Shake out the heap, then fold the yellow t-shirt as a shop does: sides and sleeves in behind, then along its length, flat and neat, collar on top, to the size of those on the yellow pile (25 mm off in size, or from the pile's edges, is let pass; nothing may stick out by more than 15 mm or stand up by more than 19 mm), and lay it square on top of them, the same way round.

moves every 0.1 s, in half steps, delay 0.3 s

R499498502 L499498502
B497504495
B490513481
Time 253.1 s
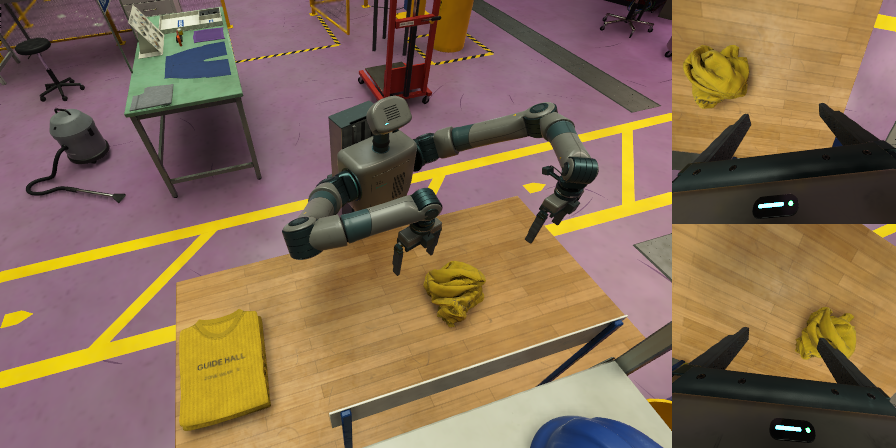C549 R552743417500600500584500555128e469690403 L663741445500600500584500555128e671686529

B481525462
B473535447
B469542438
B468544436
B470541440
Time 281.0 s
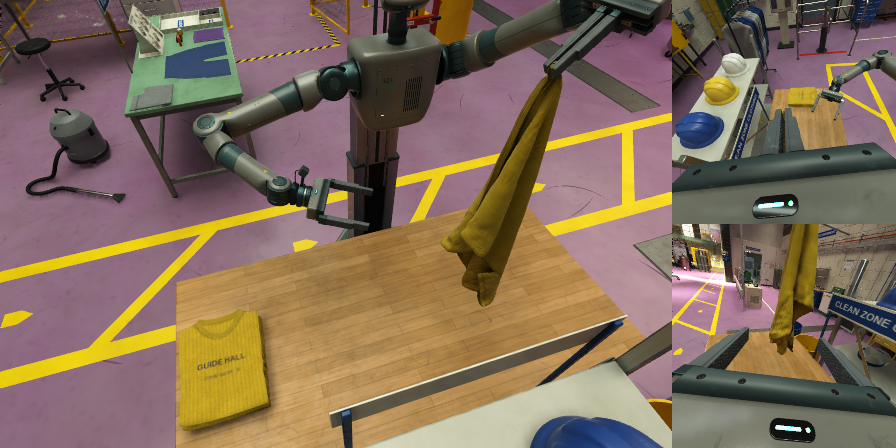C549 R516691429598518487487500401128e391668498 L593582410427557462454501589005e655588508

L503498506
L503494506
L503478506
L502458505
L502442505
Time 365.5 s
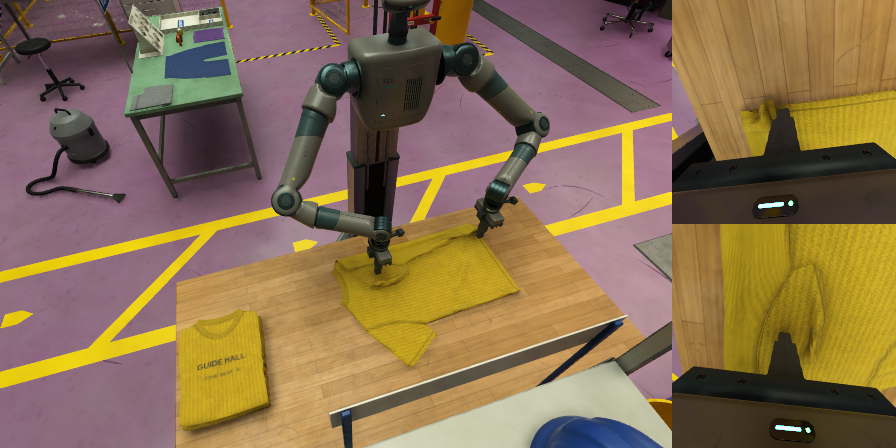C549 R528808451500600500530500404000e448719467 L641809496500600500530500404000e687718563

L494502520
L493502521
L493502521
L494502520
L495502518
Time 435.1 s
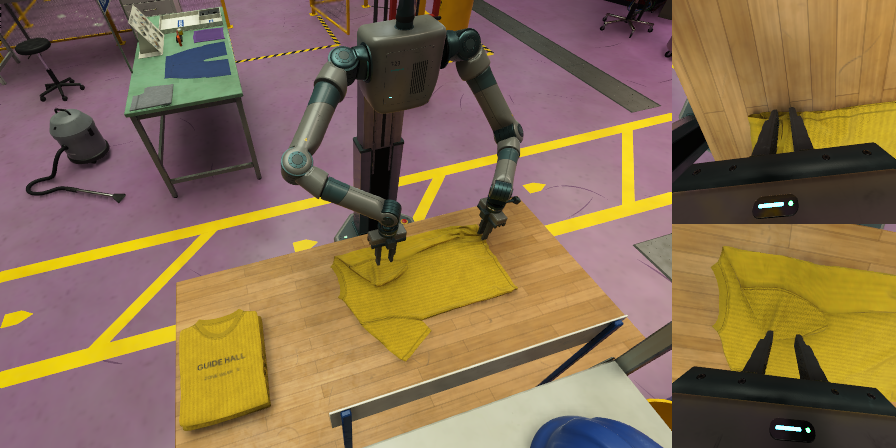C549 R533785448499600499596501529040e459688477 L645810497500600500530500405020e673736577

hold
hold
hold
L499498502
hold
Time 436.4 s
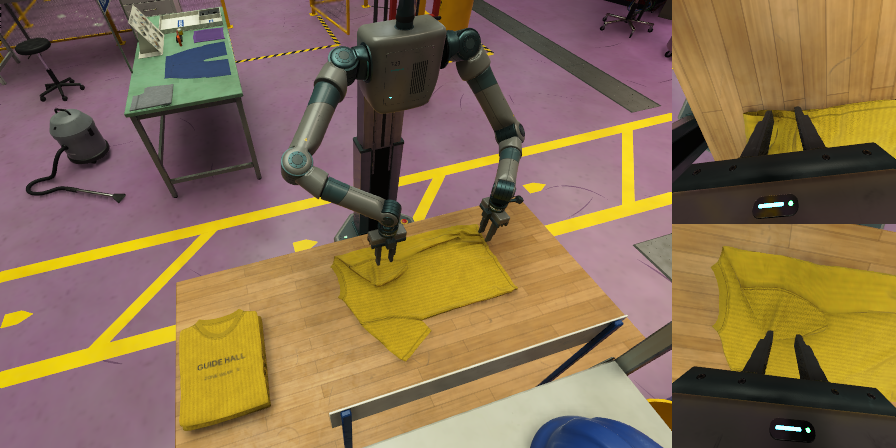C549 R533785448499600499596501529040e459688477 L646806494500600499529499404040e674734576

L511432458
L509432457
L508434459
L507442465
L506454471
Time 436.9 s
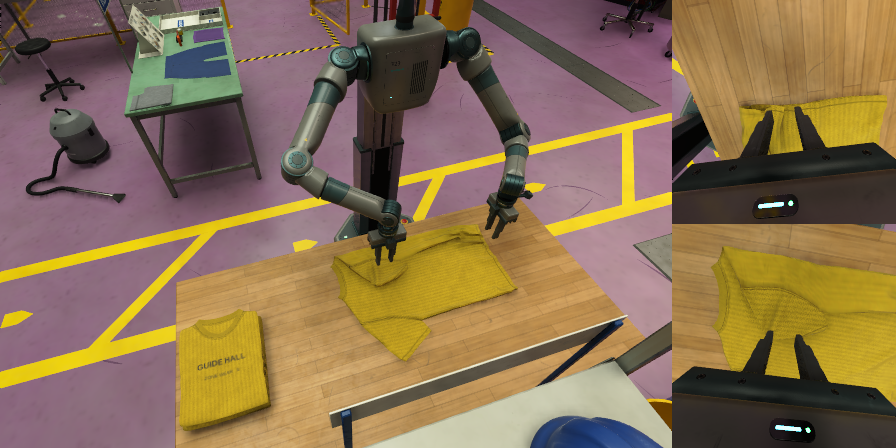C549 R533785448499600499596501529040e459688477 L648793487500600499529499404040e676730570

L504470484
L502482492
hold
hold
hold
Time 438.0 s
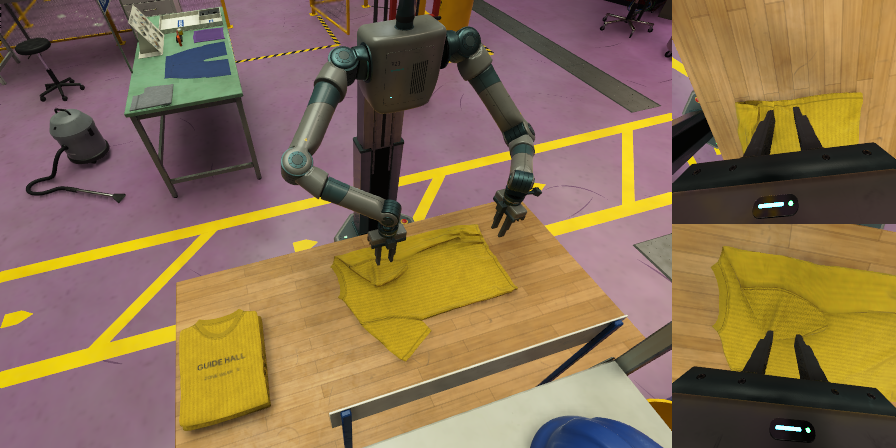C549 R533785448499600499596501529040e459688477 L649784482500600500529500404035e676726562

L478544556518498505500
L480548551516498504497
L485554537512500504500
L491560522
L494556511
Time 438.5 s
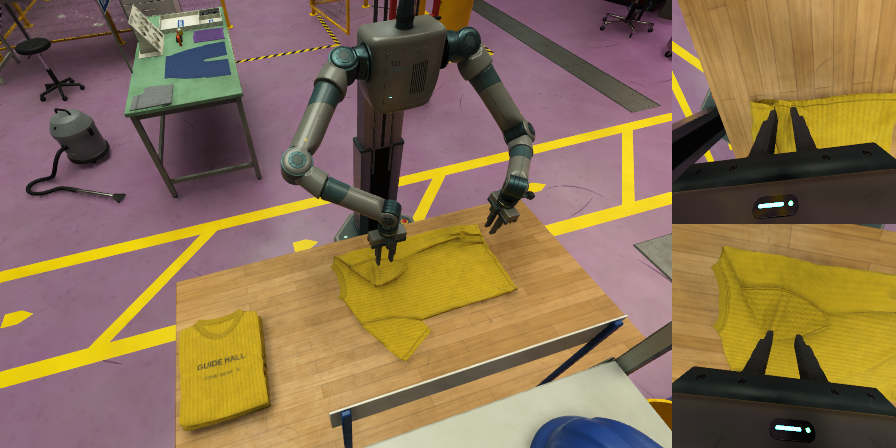C549 R533785448499600499596501529040e459688477 L645792491497599512529512405025e676727564

L498546504
L501528503
hold
hold
hold
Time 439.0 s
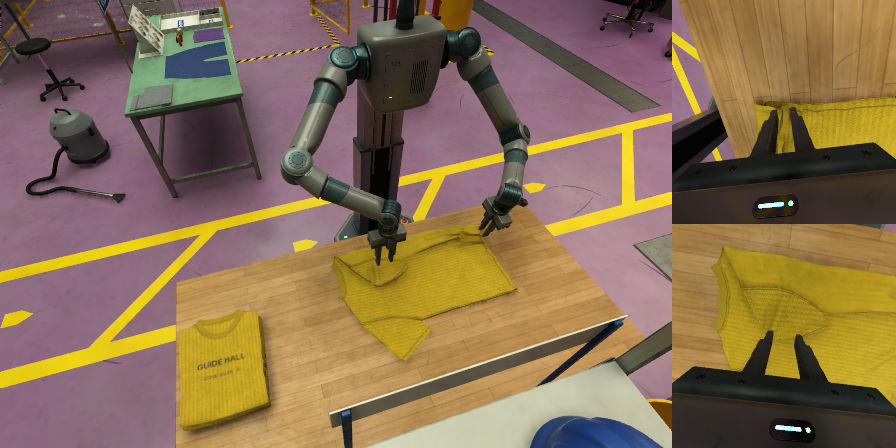C549 R533785448499600499596501529040e459688477 L643803496495598517529518406022e673730565

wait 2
L499500502
L499504502
L499508502
L499512502
L499512502
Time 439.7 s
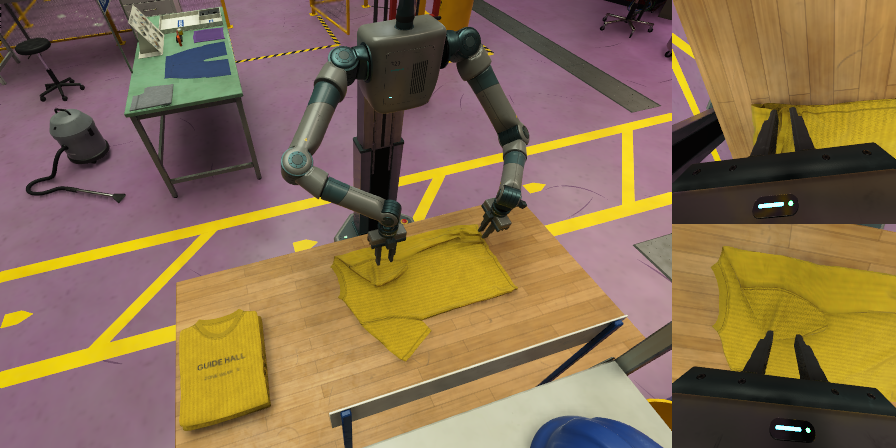C549 R533785448499600499596501529040e459688477 L643805496495598517529517406022e673730565

L498514504
L498514504
L498514504
L498514504
L498514504
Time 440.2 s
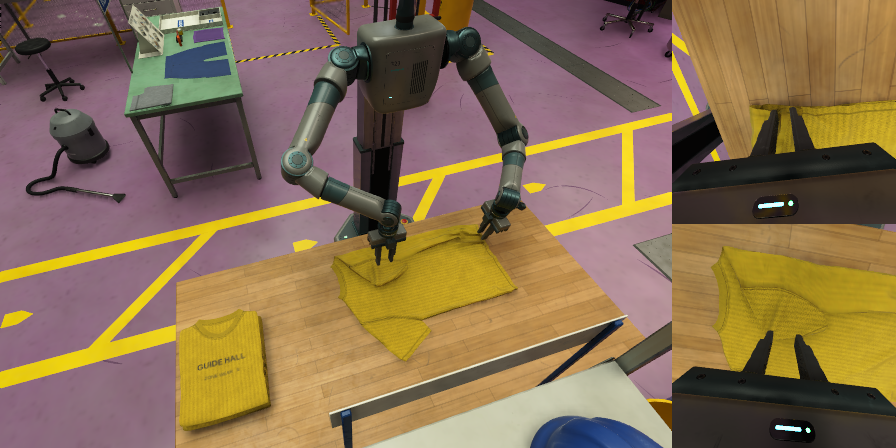C549 R533785448499600499596501529040e459688477 L643807496495598517529517406022e672731565

L498512504
L499510502498500499497
L499506502498500499496
L499504502500500500490
L501500503500500500503
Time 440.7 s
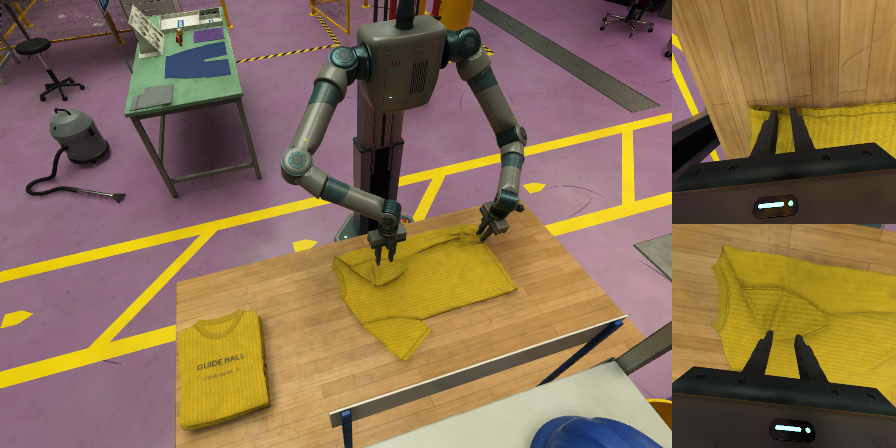C549 R533785448499600499596501529040e459688477 L643810496495598517529518406022e671732566

hold
L499498502
hold
hold
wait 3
L502500501500500500496
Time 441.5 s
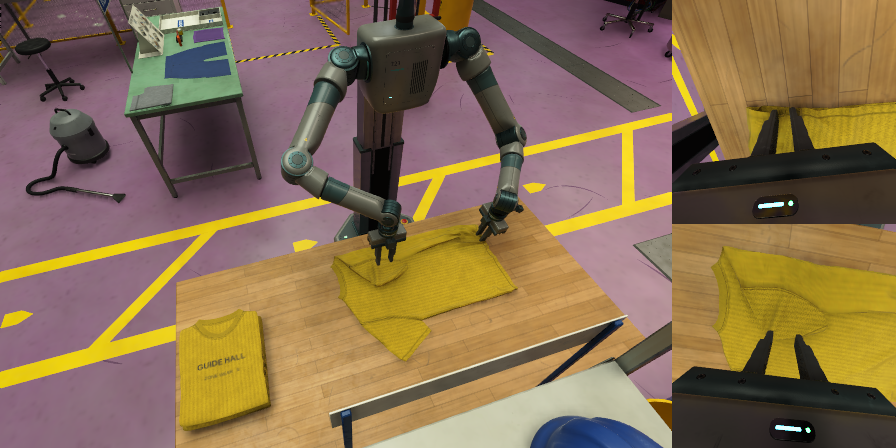C549 R533785448499600499596501529040e459688477 L643811496495599517529517406021e671732566

L501498503
L500498504500498500500
L499498506500498500497
L500498509
L498496508500500500497
L497496510
L497496510500500500497
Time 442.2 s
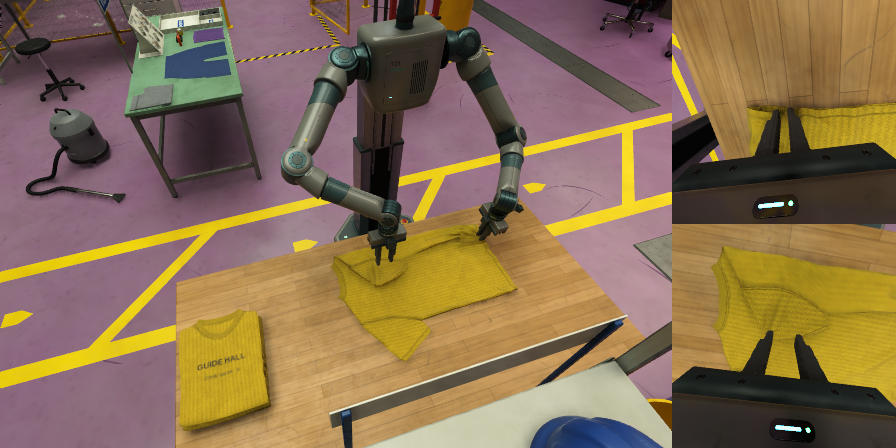C549 R533785448499600499596501529040e459688477 L643811496495598517529517406014e671732566

hold
L499498506500500500497
hold
hold
hold
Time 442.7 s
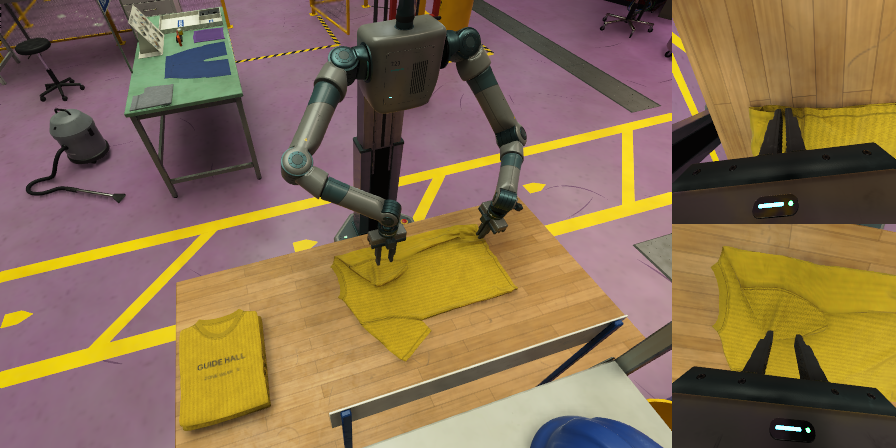C549 R533785448499600499596501529040e459688477 L642810498495598517529517406003e672732567

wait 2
L501492503497500501500
L504484502494500499500
L505474503492500498500
L507464504488500496500
L509458505488500496500
L507456508488500496500
L502458514490500497500
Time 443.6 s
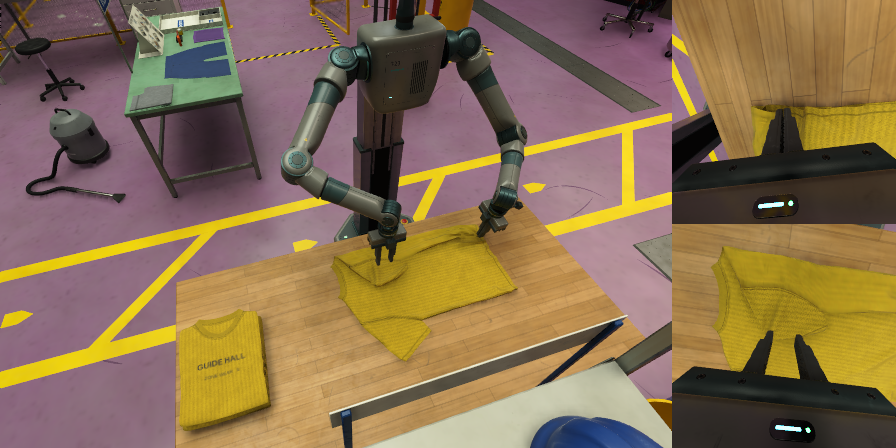C549 R533785448499600500596501529040e459688477 L642809498495599515529516406003e673732569

L499460520492500498500
L496460525494500499500
L495460527
L494462529496500500500
L492462528
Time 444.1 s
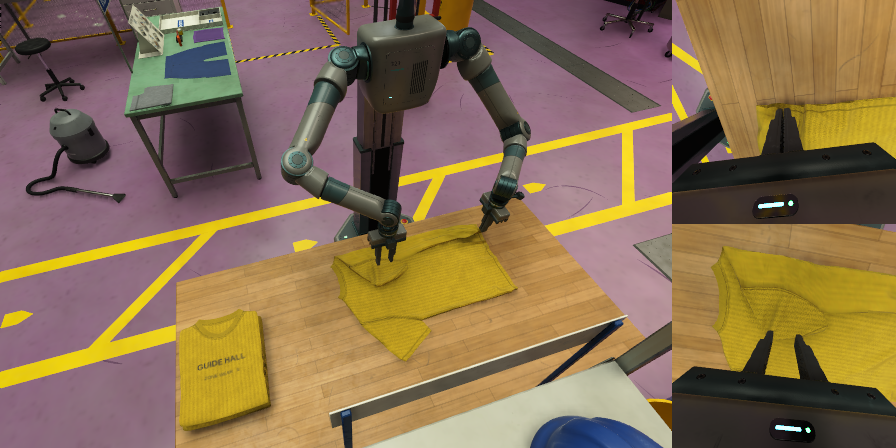C549 R533785448499600499596501529040e459688477 L643801500498600507530508405003e677730574

L494462529496500498500
L494462529496500498500
L494462529496500498500
L494462529496500500500
L494462529496500500500
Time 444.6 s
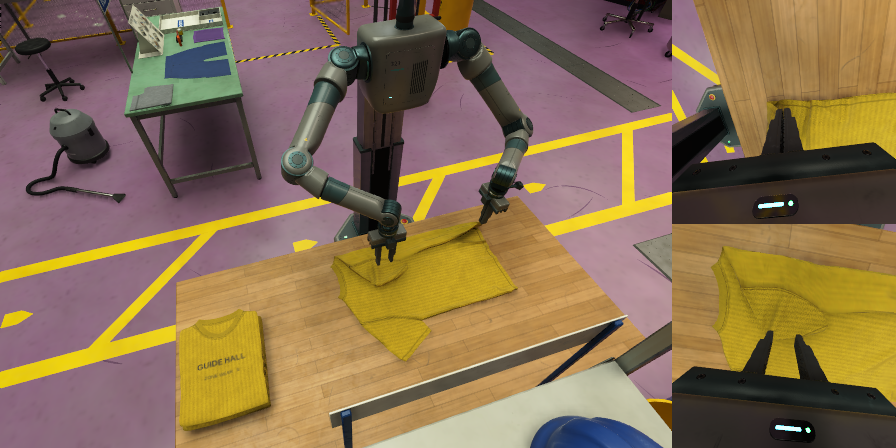C549 R533785448499600499596501529040e459688477 L642794504498600504530505405003e681729578

L495462527496500500500
L494466524496500498500
L495472518
L495482513498500499500
hold
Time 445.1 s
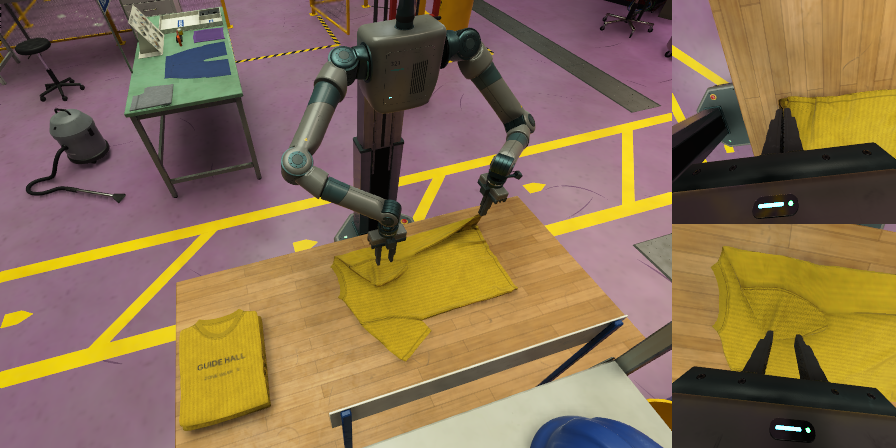C549 R533785448499600500596501529040e459688477 L641787509499600501530502404003e684728582

hold
hold
hold
hold
hold
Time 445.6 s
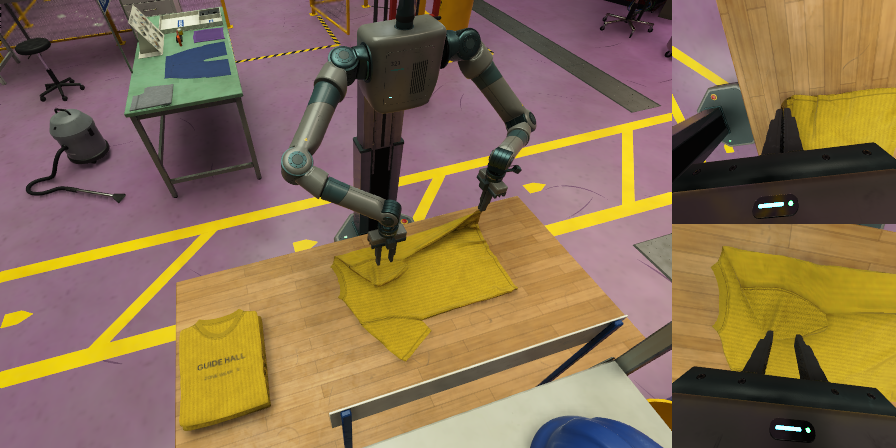C549 R533785448499600499596501529040e459688477 L641783512499600500530500404003e685727584

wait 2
R499496502e501506498 Le502506492
Re499510497 Le503512490
Re497514496 L501496503e504518488
Re497516496 Le504522488
Re497518496 Le505526487
Re496520495 Le506530485
Re496522495 Le507532483
Re494524495 Le506536480
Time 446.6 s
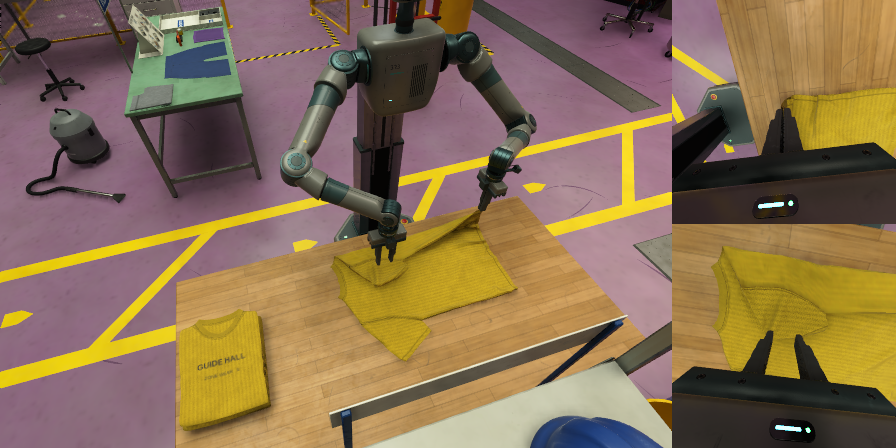C549 R533785448499600499596501529040e458690477 L641783512500600500530500404003e686729583

R499496502e494526495 Le507538479
Re494530495 L499498502e506540476
Re497530494 Le506540476
Re497530494 Le505540473
Re497530494 Le505542473
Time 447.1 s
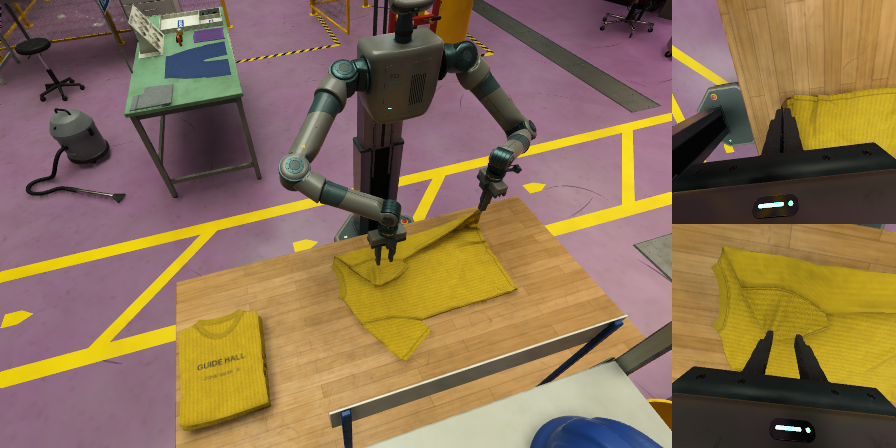C549 R533785448499600499596501529040e456694476 L641783512499600500530500404003e687736581

Re497532494 Le505542473
Re497532494 Le508538472
Re498532495 Le516526470
Re498532495 Le521516468
Re498532495 Le526510468
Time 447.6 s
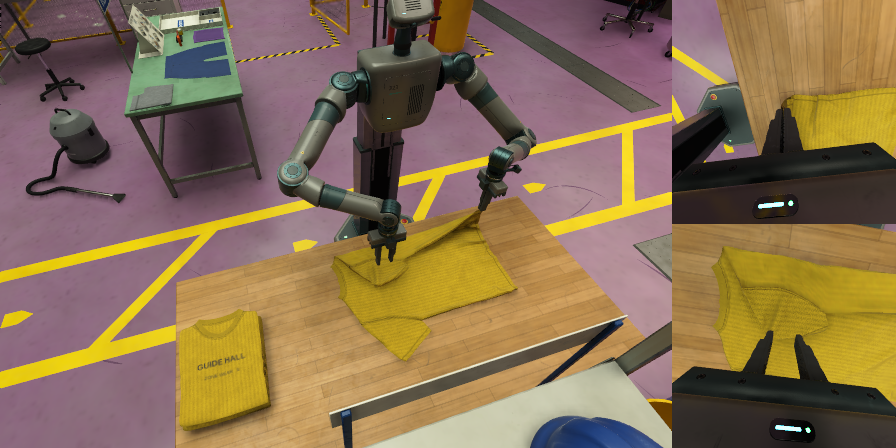C549 R533785448499600499596501529040e455700475 L641783512499600500530500404003e689744577

Re498532495 Le525510470
Re500532496 Le523510469
Re500530496 Le519510472
R499500502e500528496 Le517508475
Re502524496 L501500503e516506479
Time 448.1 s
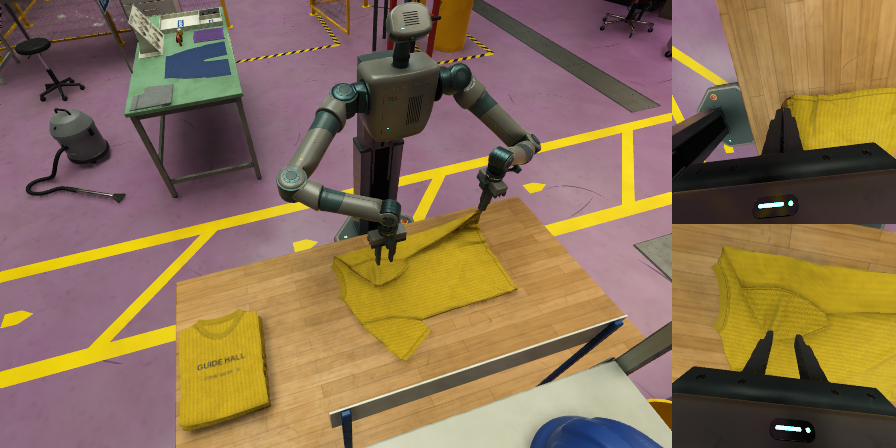C549 R533785448499600499596501529040e453706475 L641783512500600499529500404003e693748571

Re502520496 Le512504481
hold
Re504514497 Le506504488
L499500502
hold
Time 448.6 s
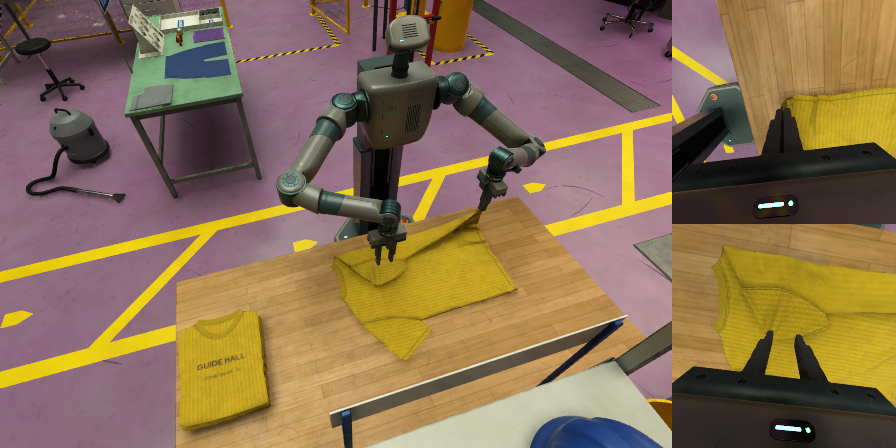C549 R533785448499600499596501529040e453711474 L641783512500600500530500404003e696749567

hold
hold
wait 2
L501504498496500498500e504494500
L504508493493500496500e511488506
L506516488487500495500e514486512
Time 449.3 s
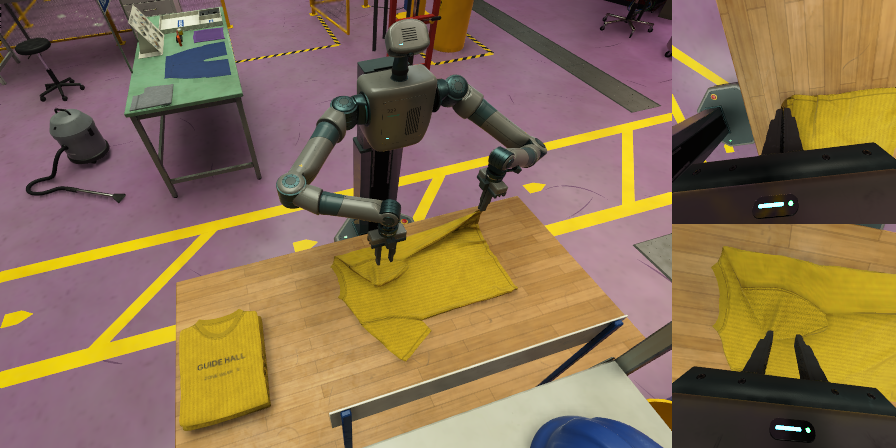C549 R533785448499600499596501529040e453712474 L641783512499600500530500404003e697750566

L507520481482500495500e515488519
L509524478479500493500
L510526476477500492500
L510526476477500492500
L510528476477500492500
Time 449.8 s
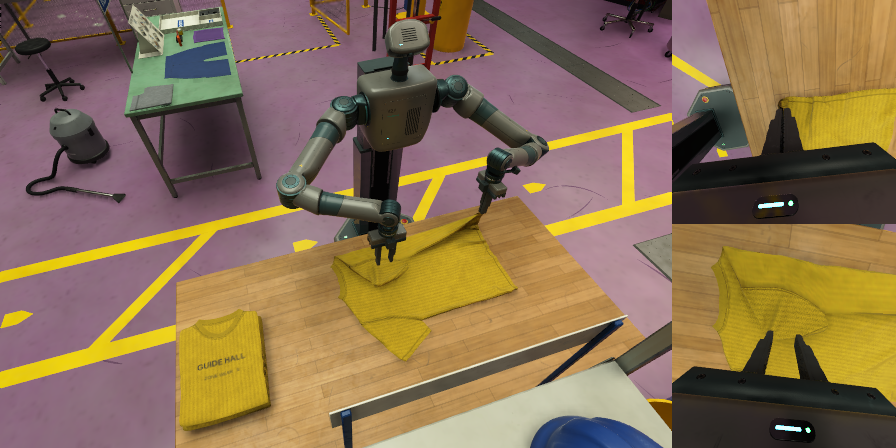C549 R533785448499600500596501529040e453712474 L642786509502600493530493405003e699748567

L510526476477500492500
L509526478477500492500
L509526478479500493500
L508528480479500493500
L507528479479500493500
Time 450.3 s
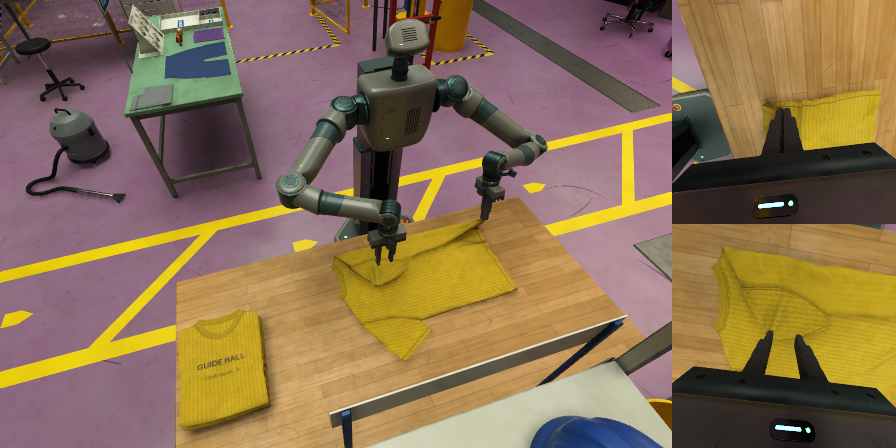C549 R533785448499600500596501529040e453712474 L644791505506598480529479407003e700749572

L506528480479500493500e493528530
L506528480479500493500e491530529
L506528480479500493500
L506528480480500494500
L507528483480500494500
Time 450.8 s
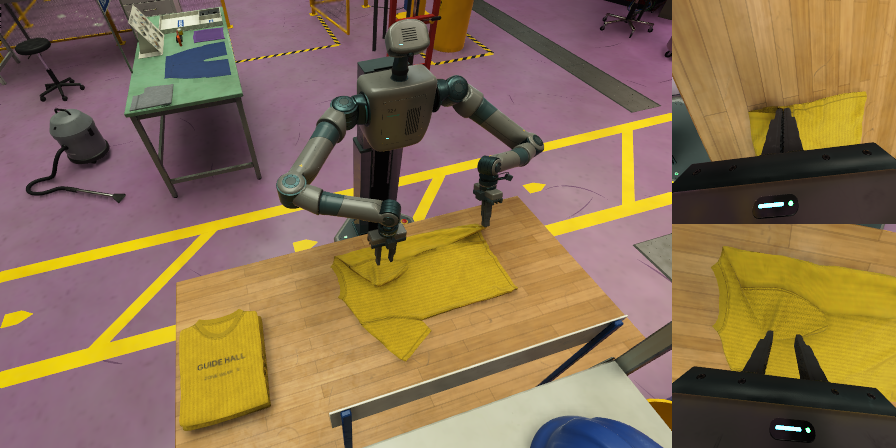C549 R533785448499600500596501529040e453712474 L645796500511594466528465411003e700753577

L506528485482502495500
L505528487485502494500
L505530487487500495500
L504528488
L501524494504500502500
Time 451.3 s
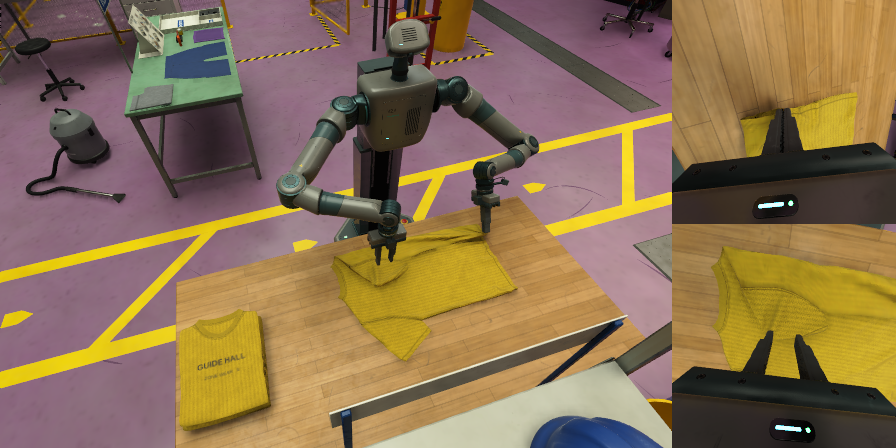C549 R533785448499600500596501529040e453712474 L647802496514588455526452416003e699758583

L500520500517500507500
L498514504527500509500
L496510507533500510500
L498506508536500510500
L499504506537500510500e495482445
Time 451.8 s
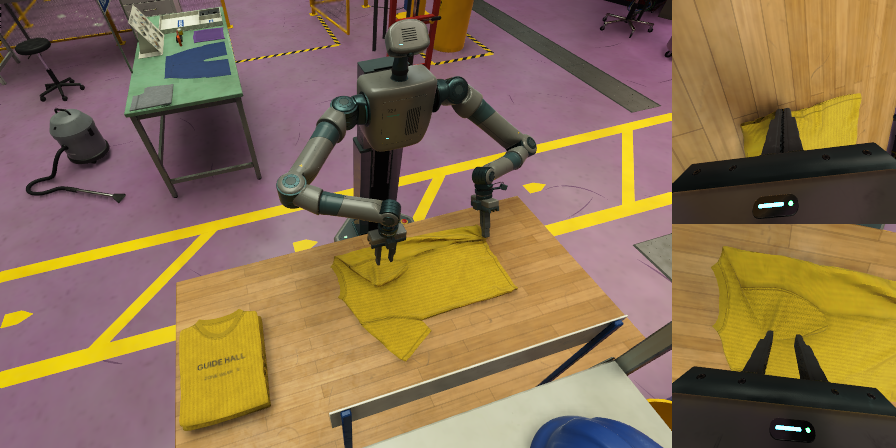C549 R533785448499600499596501529040e453712474 L647808495514588454526452416003e698760585

L499504506537500510500e496474442
L497502505536500512500
L497500505536500512500
L499498506536500512500
L497498505531500509500
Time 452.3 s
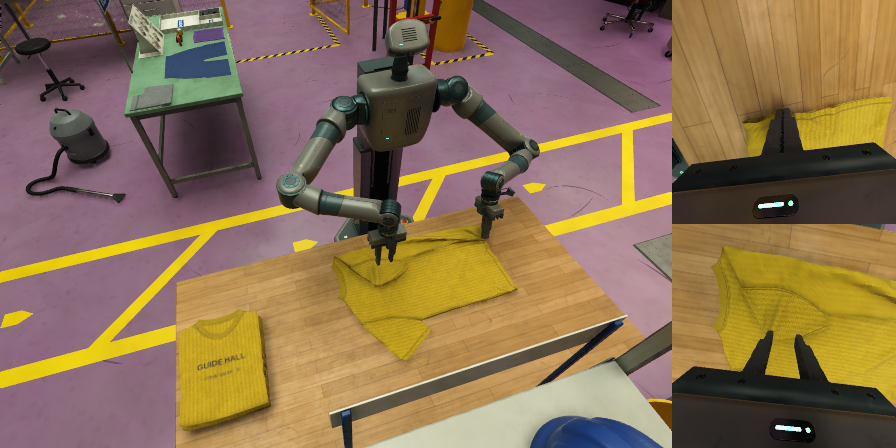C549 R533785448499600499596501529040e453712474 L647810495508597476528475407003e697758576

L498498504526500507500
L498498504516500504500
hold
hold
hold
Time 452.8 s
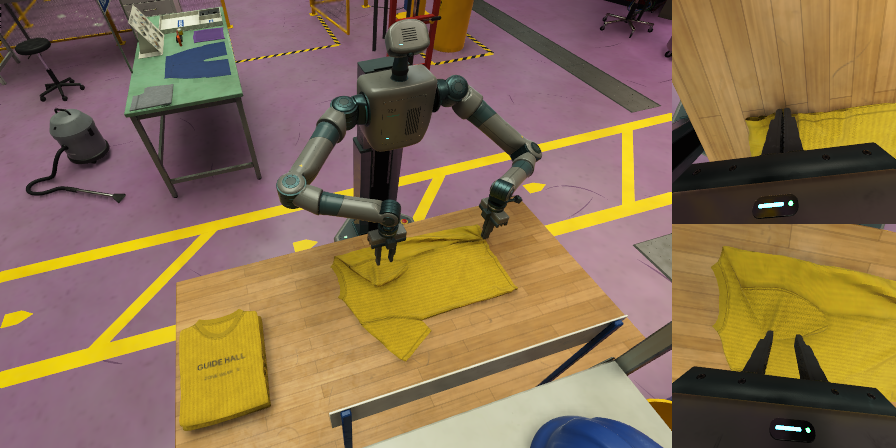C549 R533785448499600500596501529040e453712474 L647810496501600498529497404003e695755567

hold
L500500500
hold
L498502499
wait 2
L500500500
hold
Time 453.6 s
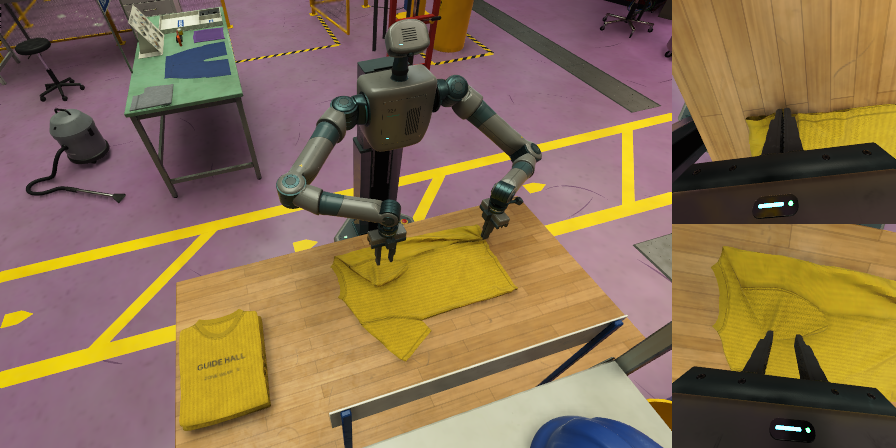C549 R533785448499600500596501529040e453712474 L647810496500600500529500404003e694755565

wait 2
L501498498499500502508
L503498495499500502516
L502498492
L502498492
L501498494
hold
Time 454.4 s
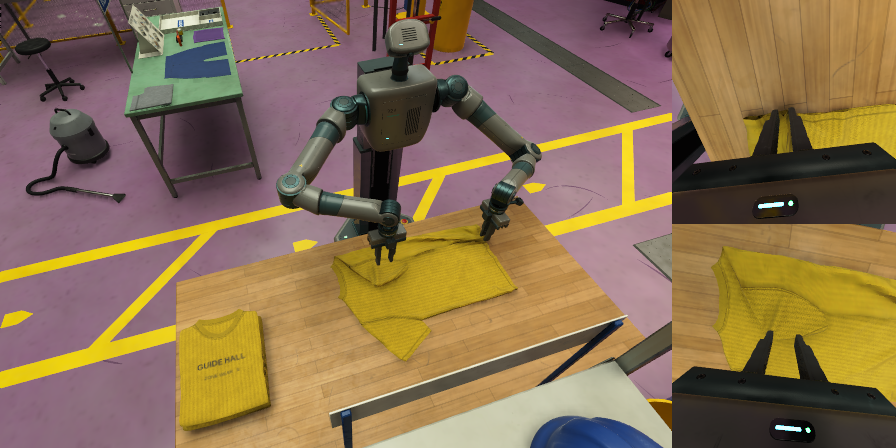C549 R533785448499600500596501529040e453712474 L647810495500600500529500404018e694755565

hold
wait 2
L499486502501500498506
L500472500501500498522
L499452497
L497438494e507470474
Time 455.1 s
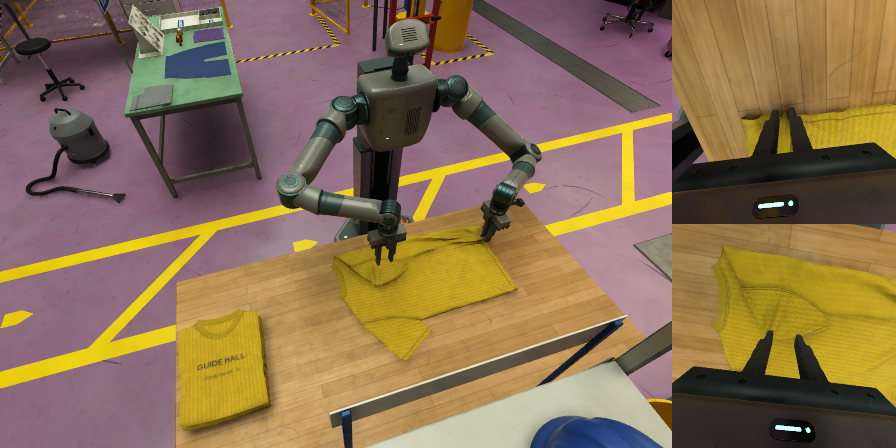C549 R533785448499600499596501529040e453712474 L647810494500600500529500404019e694755565

L493430483e509452462
L490430472e505444451
L488430462e500442444
L485432459e497436440
L485432456e498432443
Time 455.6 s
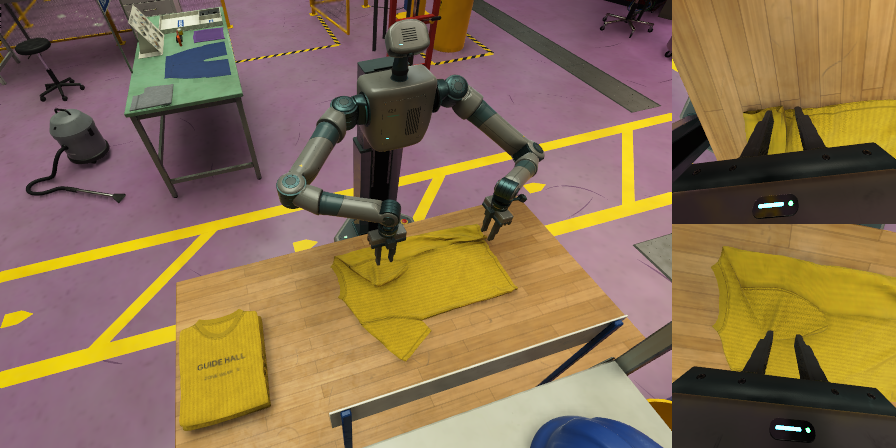C549 R533785448499600500596501529040e453712474 L647802493500600500529500404041e695751561

L485432456e498422443
L485434456e492434446
L485432456e491432448
L484434458e489434452
L485432456e485438451
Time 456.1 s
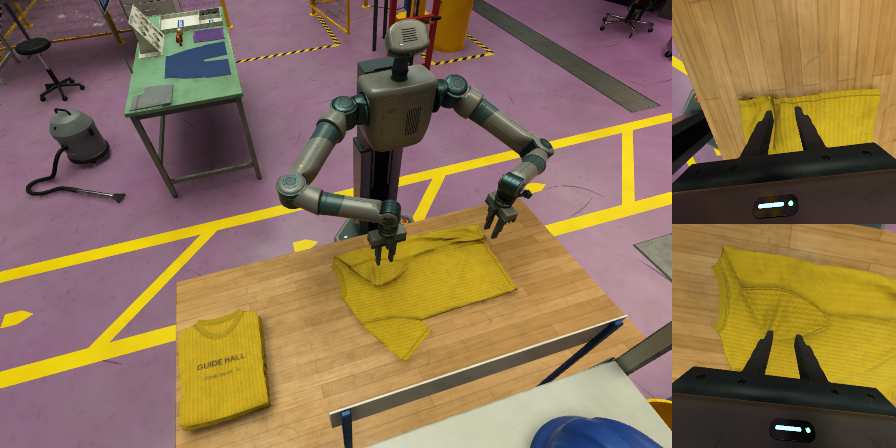C549 R533785448499600500596501529040e453712474 L644789485500600500529500404041e695738551

L486434457e486430454
L485434459e483432455
L487442464
L490454472
L493470483
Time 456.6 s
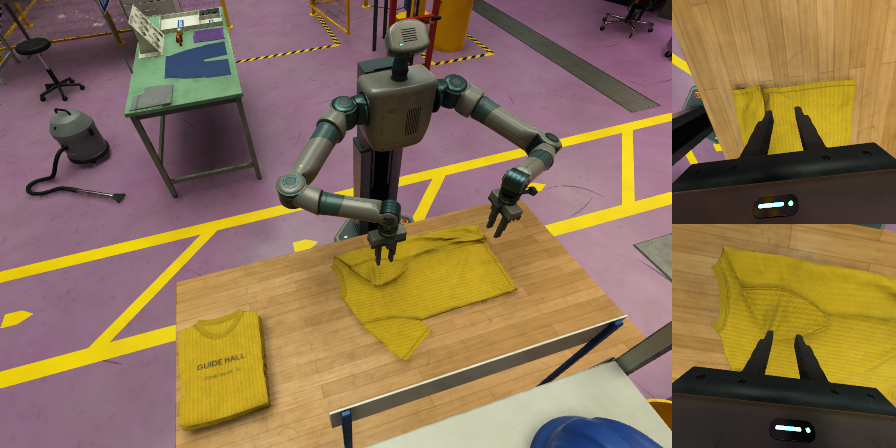C549 R533785448499600499596501529040e453712474 L641777476500600500529500404041e693725541

L497484492
hold
hold
hold
hold
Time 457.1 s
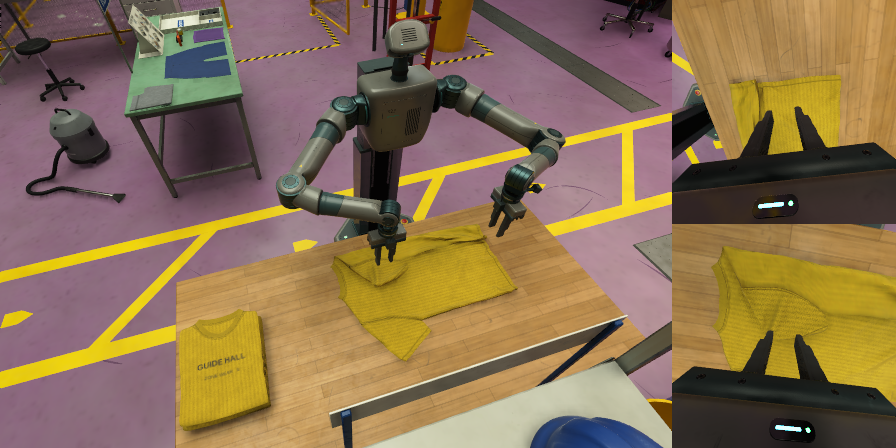C549 R533785448499600500596501529040e452712474 L640769470500600500529500404041e691717536

B506499500
B517498500
B529497499
B538496499
B544495498
B547495499
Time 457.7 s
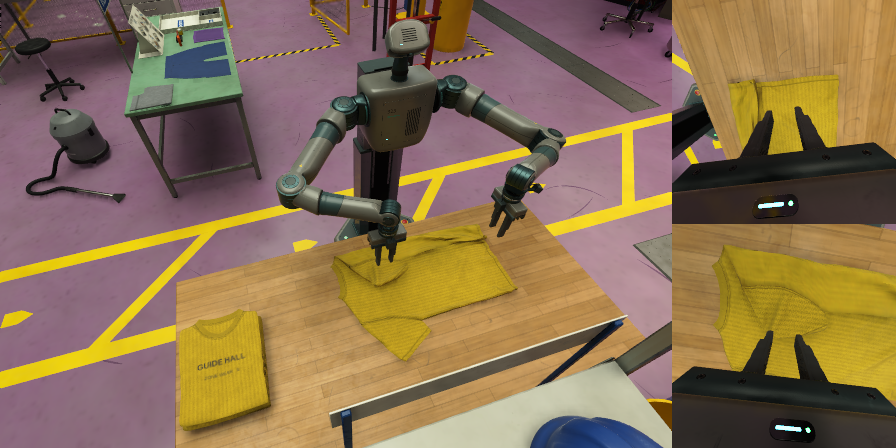C549 R533784447499600499596501529040e453712471 L640768469500600500529500404041e691717533

B545495499
B540496499
B532497499
B521498499
B509499500
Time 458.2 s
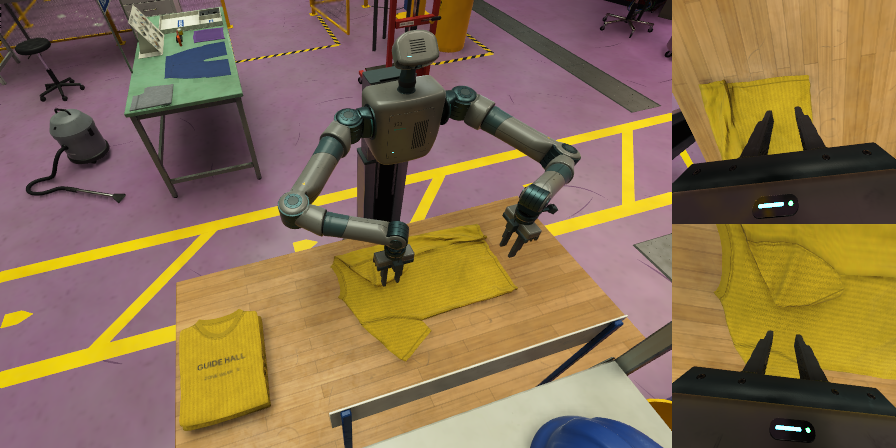C549 R537785423499600500596501529040e457712450 L644769444500600500529500404041e695717511

hold
hold
hold
hold
hold
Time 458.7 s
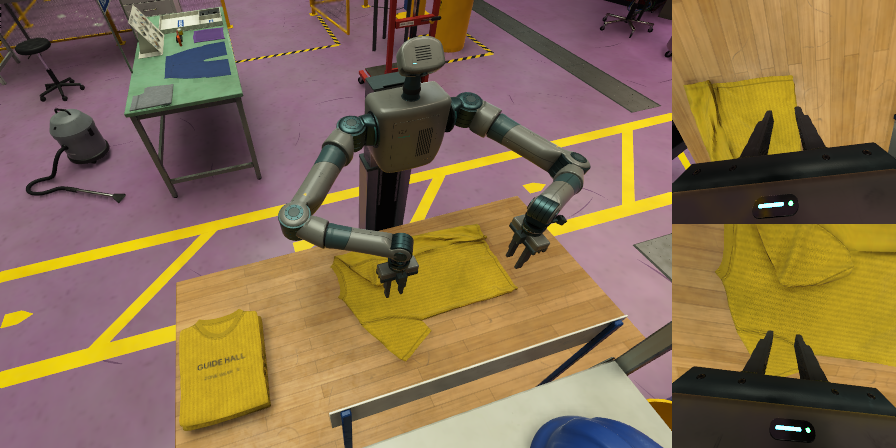C549 R539785414499600500596501529040e458712441 L645769435500600500529500404041e697717501

hold
hold
hold
hold
hold
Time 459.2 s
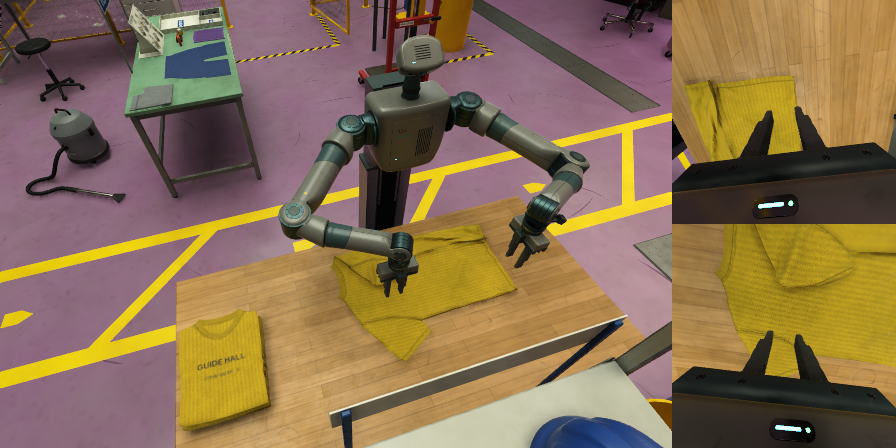C549 R539785414499600500596501529040e458712441 L645769435500600500529500404041e697717501

hold
R500498496500506500494 L502500501500500500497
R500496491500514500500 L504504502500500500497
R499496481500526500500 L509508500500500500497
R499494472500534500500 L512512499
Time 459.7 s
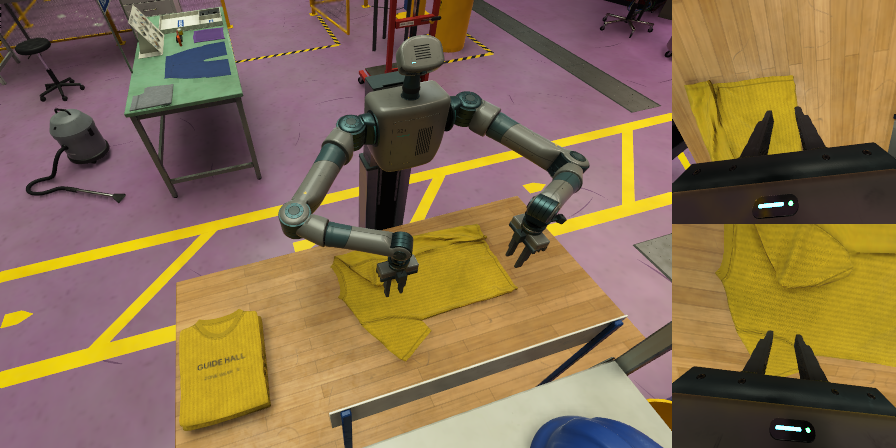C549 R539785414499600500596501529040e458712441 L645768435500600500529500404041e697717501

R499494468500540500500 L514514498500500500497
R500494466500544500500 L516516499
R500494466498544499500 L516516499
R501494464498544499500 L516516499
R499494463498544499500 L514516498
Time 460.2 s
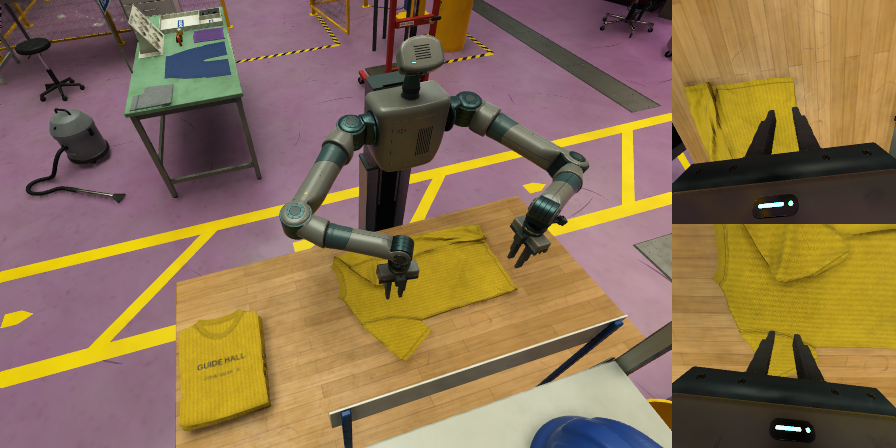C549 R539784410499600500599501513034e459712440 L647770435500600500529500404032e697718502

R499494463500544500500 L514516498
R499494463500546500500 L514516498
R499494463500546500500 L514516498
R499494463498544499500 L514516498
R498494465498544499500 L514514498
